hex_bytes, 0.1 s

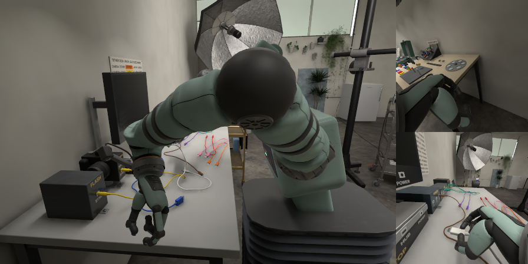R -151 347 1001, -58 74 34, 45 -5 89, 1, tips 11 31 91, 15 51 92, 5 38 53. L -110 282 305, -32 87 -38, -76 0 65, 13, tips 14 -22 90, 14 -57 92, 5 -37 62. Base. Camera 423, -1 27 96, 100 2 0

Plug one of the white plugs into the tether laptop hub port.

85780B87688D802740FE6800800800800800800800800800800800800800800800D6D800800800800800800800800800800800800
